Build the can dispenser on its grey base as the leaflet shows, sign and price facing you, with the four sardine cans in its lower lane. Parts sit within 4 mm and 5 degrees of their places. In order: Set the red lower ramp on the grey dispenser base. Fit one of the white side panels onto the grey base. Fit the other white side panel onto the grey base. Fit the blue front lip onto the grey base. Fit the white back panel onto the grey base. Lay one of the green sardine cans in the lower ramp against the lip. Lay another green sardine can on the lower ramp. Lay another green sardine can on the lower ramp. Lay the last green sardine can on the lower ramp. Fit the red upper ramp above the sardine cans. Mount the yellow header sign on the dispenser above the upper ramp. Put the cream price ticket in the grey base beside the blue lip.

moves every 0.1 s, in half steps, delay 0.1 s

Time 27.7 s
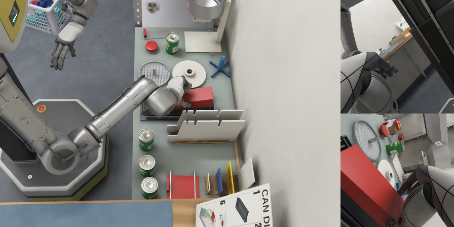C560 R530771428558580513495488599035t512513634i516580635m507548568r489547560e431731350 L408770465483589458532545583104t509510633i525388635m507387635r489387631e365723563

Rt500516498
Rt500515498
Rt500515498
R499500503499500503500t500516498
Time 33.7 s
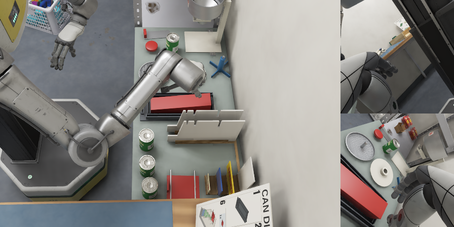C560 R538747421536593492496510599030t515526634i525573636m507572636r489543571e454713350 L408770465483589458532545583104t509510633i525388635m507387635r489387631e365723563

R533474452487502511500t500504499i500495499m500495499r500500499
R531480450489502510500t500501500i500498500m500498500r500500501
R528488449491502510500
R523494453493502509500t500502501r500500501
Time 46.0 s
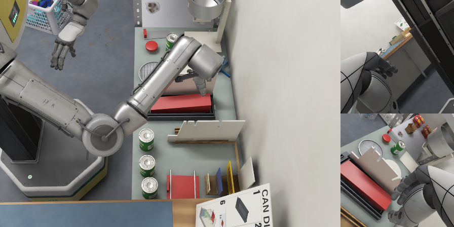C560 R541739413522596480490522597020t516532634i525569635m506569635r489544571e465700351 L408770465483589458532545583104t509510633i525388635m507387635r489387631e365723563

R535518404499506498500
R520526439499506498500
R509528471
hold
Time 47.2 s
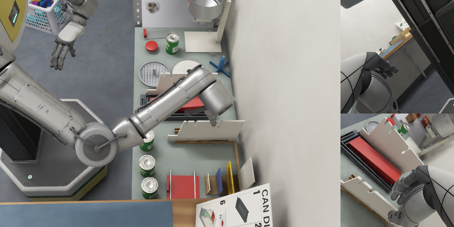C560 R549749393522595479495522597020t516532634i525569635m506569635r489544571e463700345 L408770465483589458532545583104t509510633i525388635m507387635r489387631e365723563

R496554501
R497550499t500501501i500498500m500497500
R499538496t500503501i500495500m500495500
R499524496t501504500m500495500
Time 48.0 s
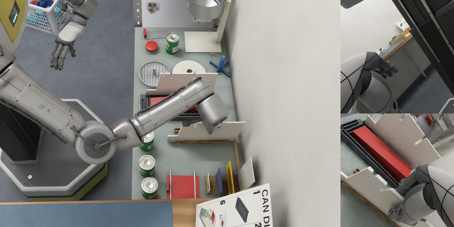C560 R549764392522595479495522597008t516538634i525562636m506561636r489544571e461705348 L408770465483589458532545583104t509510633i525388635m507387635r489387631e365723563

Rt501505500i500494500m500495500
Rt500505499i500498499m500498499
Rt501511496i499496498m500497497r500500498
Rt502517493i498494496m500494495r500500497
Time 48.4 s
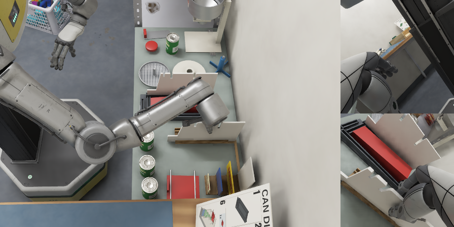C560 R549764392522595479495522597003t517539635i526558636m507558636r489544571e461705348 L408770465483589458532545583104t509510633i525388635m507387635r489387631e365723563

Rt502516494r500500497
Rt502516495i498491497m499492497r500500497
R498496501t501516494r500500497
Rt501516494r500500497
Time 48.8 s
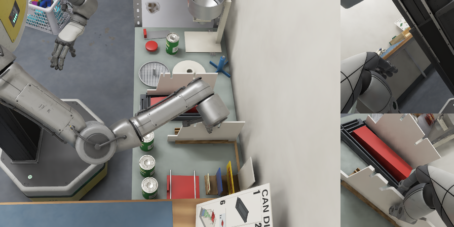C560 R549764392522595479495523597001t517541634i525559635m507558635r489544568e461705348 L408770465483589458532545583104t509510633i525388635m507387635r489387631e365723563

R499496503t502516494r500500497
Rt502517494r500501497
Rt502517494m500494497r500501497
R498496501t502517494r500501497
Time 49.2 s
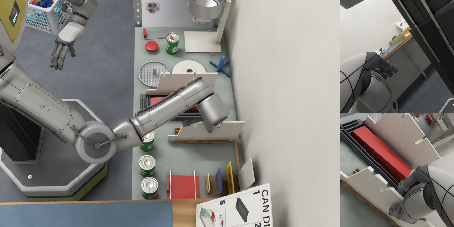C560 R549764392522595479495523597001t517540634i525558636m506557635r489545565e461705348 L408770465483589458532545583104t509510633i525388635m507387635r489387631e365723563

Rt502517494r500501497
Rt502517494
R497488499t502517494r500501498
R497476499t502517494
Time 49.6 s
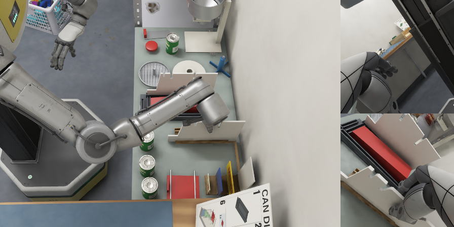C560 R549764393522595479495523597001t517540634i526558636m507557635r489546561e461705349 L408770465483589458532545583104t509510633i525388635m507387635r489387631e365723563

R497462499t502517494
R498452501t502517494
R498450501t501517494
R497452499t501517494
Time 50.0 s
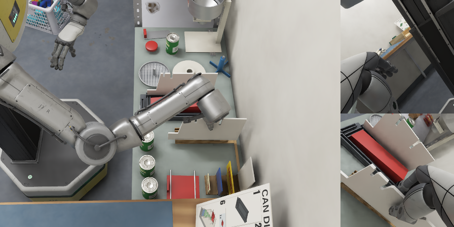C560 R549758393523595479495522597001t517541634i526558636m507557635r489547560e461703347 L408770465483589458532545583104t509510633i525388635m507387635r489387631e365723563

R497466499t501517494
R498484501t501517494
Rt501517494
R498498501t501517494
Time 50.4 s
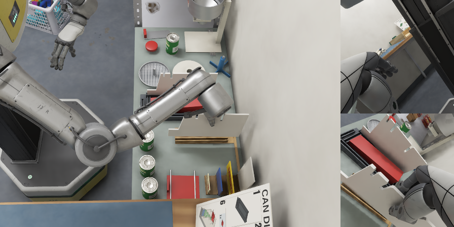C560 R549751392523595479495523597001t517541634i526558636m507557635r489547560e462701345 L408770465483589458532545583104t509510633i525388635m507387635r489387631e365723563

Rt501517494
Rt501517494
Rt501517494
R497498499t501517494
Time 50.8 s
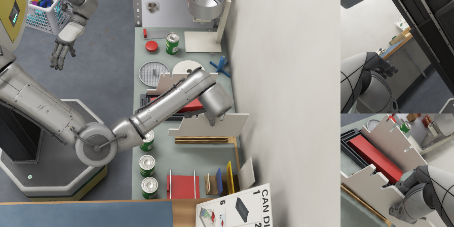C560 R549751393522595479495522597001t517541634i526558636m507557635r489547560e462701345 L408770465483589458532545583104t509510633i525388635m507387635r489387631e365723563

Rt501517494
R497498499t501517494
Rt501517494
Rt501517494
R493496505t501517494
R485490516498500501500t501517494
R472486534499500503500t501517494
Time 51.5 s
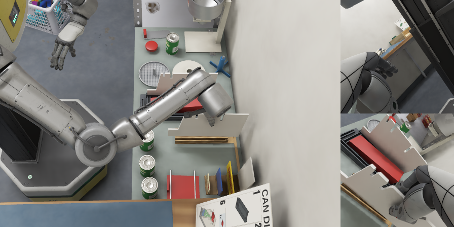C560 R548751393522595479495523597001t517541634i526558636m507557635r489547560e462701345 L408770465483589458532545583104t509510633i525388635m507387635r489387631e365723563

R456486554501500504500t501517494
R443490570501498504500t501517494e490528519
R436494576502498506500t501517494
R438498574502498506500t501517494
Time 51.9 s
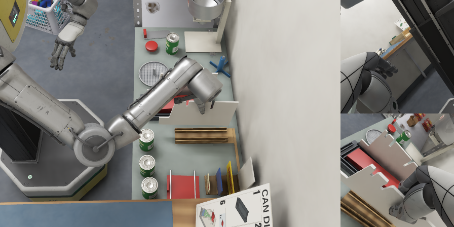C560 R539749405520596479494522597001t517541634i526558636m507557635r489547560e460704346 L408770465483589458532545583104t509510633i525388635m507387635r489387631e365723563

R450504561502498506500t501517494
R464512541502498506500t501517494
R480518520t501517494
R491520505t501517494
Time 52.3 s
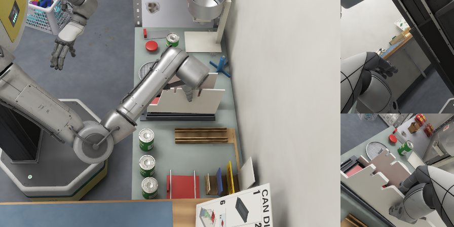C560 R529751417517597481492521597001t517541634i526558636m507557635r489547560e458709350 L408770465483589458532545583104t509510633i525388635m507387635r489387631e365723563

Rt501517494
Rt501517494
Rt501517494
Rt501517494
R499498498t501517494
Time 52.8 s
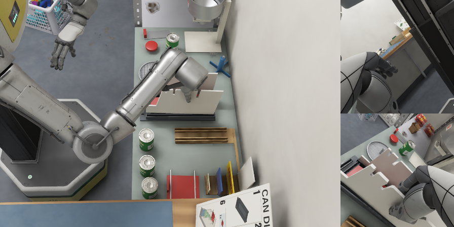C560 R529754417517597481492521598001t517541634i526558636m507557635r489547560e457710351 L408770465483589458532545583104t509510633i525388635m507387635r489387631e365723563

R500500500t501517494
R500502500t501517494m500494497
R498506501t501517494
R498508501t501517494
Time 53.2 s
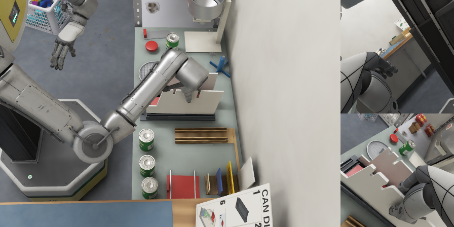C560 R530754417517597481492521598001t517541634i526558636m507557635r489547560e457711351 L408770465483589458532545583104t509510633i525388635m507387635r489387631e365723563

R496510501t501517494
R497508499t501517494
R497506497500498500500t501517494
R499502496t501517494
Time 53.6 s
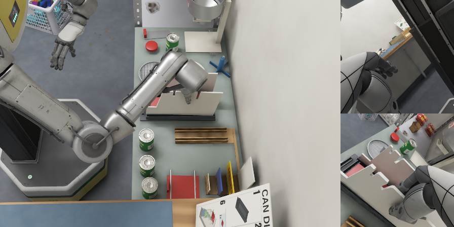C560 R529757417517597481492520598001t517541634i526558636m508557635r489547560e457711351 L408770465483589458532545583104t509510633i525388635m507387635r489387631e365723563

R499502498t501517494
R502502499t502517494
R503504501t502517494
R504506501t502517494
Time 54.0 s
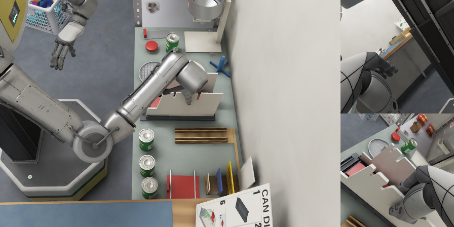C560 R530758416517597481491520597001t517541634i526558636m508557635r489547560e457711352 L408770465483589458532545583104t509510633i525388635m507387635r489387631e365723563

R503508501499500498500t502517494
R498508501t502516494i498491496
R494508500501500496500t502516494
R493508498501500496500t502517494
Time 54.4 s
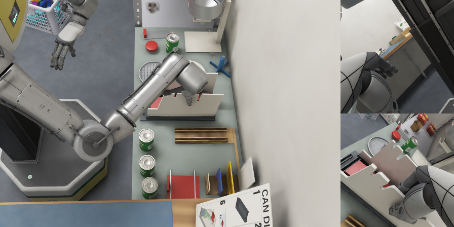C560 R531760417517597481491521597001t517541634i526558636m508557635r489547560e457712352 L408770465483589458532545583104t509510633i525388635m507387635r489387631e365723563

R490506497501500496500t502516494
R493506498500500494500t502516494
R493508498500500494500t502516494
R493506498t502516494
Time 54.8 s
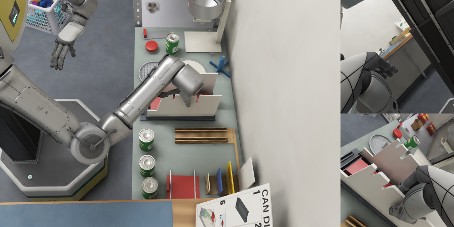C560 R530762417521596481492521597001t517541634i526558635m508557635r489547560e454714351 L408770465483589458532545583104t509510633i525388635m507387635r489387631e365723563

R496502499502500499500t502516494
Rt502516494
hold
Rt502515495i498492497m499495498
R499500498t501507498i499497499m499498499
Rt500499500i500501500m501500500
Rm500501500
